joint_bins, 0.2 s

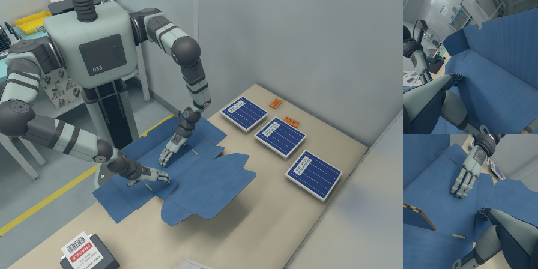R joints 97 22 48 94 21 -5 -90, 473 -54 831, -4 -13 -99, 29 95 -14, 81, tips 13 -31 89, 18 110 89, 3 111 91, -10 112 88. L joints 104 -5 -13 107 -51 11 -82, 390 102 798, 2 -2 -100, -21 98 -2, 81, tips 13 31 89, 18 -110 90, 3 -111 91, -11 -111 87. Torso joints 772. Base. Camera 991 -182 1710, -53 37 -76, 56 83 2

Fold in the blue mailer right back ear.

134 141 124 142 126 129 123 255 128 128 128 128 128 128 128 128 128 128 128 128 128 128 128 128 128 128 128 255 128 128 128 128 128 128 128 128 128 128 128 128 128 128 128 128
